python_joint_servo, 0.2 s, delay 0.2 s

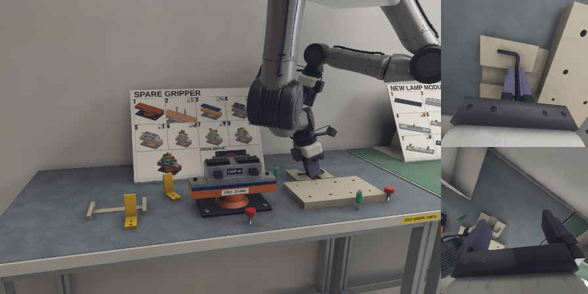R joints -40 0 0 140 -1 -87 0, 189 -233 209, 23 0 -97, 0 -100 0, 94. L joints 1 9 -79 87 19 -68 122, 81 -83 26, -21 -23 -95, -74 67 0, 5. Torso joints 652. Base. Camera -242 880 392, 55 -78 -28, -82 -58 0
right.servo_j([-0.697, -0.008, -0.002, 2.439, -0.010, -1.514, -0.003])
right.gripper.move(0.094)
left.servo_j([0.023, 0.160, -1.379, 1.523, 0.333, -1.192, 2.129])
left.gripper.move(0.005)
torso.move(0.652)
base.move(0.000, 0.000, 0.000)

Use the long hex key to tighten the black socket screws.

right.servo_j([-0.698, -0.007, -0.002, 2.439, -0.009, -1.514, -0.004])
left.servo_j([0.022, 0.156, -1.378, 1.507, 0.332, -1.181, 2.125])
left.gripper.move(0.000)
